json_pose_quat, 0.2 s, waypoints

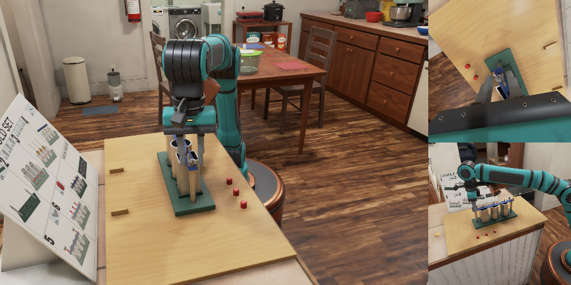R 866 -147 152, -1 1 -100, 5 -100 -1, 30. Base. Camera 1549 -106 537, -89 1 -45, 2 100 -1
{"arm": {"position": [0.866, -0.147, 0.152], "rotation": [0.003, -1.000, -0.024, 0.006], "gripper": 0.030}, "base": [0.000, 0.000, 0.000]}

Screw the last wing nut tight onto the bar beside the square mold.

{"arm": {"position": [0.866, -0.147, 0.151], "rotation": [0.007, -0.989, -0.150, 0.002], "gripper": 0.046}, "base": [0.001, 0.000, 0.000]}
